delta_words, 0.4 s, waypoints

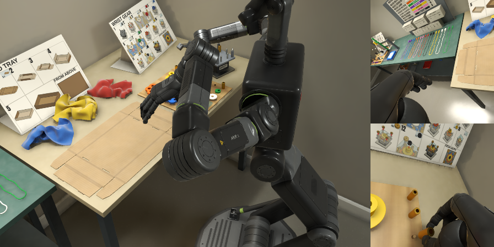R 3 997 1659, 0 100 1, -33 -1 94, 3, tips 15 32 124, 16 57 126, 6 44 65, -10 41 58, -21 41 53. L -78 682 871, 0 100 -1, 100 0 7, 96, tips 15 12 123, 21 -106 124, 4 -106 125, -13 -107 122, -28 -104 102. Base. Camera 1069, -2 64 77, 100 3 0

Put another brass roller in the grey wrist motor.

R right 69 up 72 away 36 tipaway 0 close 3t501515495i502484494m500501498r500501498l500500499 L right 1 B500500500
